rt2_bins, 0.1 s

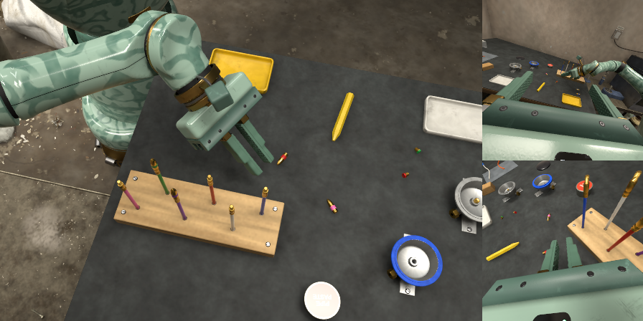R 679 -66 56, 76 16 -63, 20 -98 -1, 16. L 455 259 241, 67 -74 -10, -74 -67 6, 110. Camera 861 -238 627, -32 24 -92, 60 80 0

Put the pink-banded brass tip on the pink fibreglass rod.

0 132 131 131 127 131 124 211 128 128 128 128 128 128 0
